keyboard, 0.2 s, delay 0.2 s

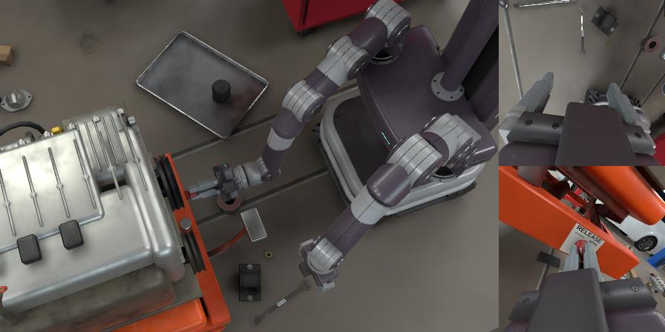R -131 1614 628, -94 0 -34, -24 -71 66, 11. L 186 1508 379, -3 100 7, -41 -7 91, 94. Camera 1923, 1 91 40, 100 -2 0

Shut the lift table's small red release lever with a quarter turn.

R> s1 z18 L> d1 s1
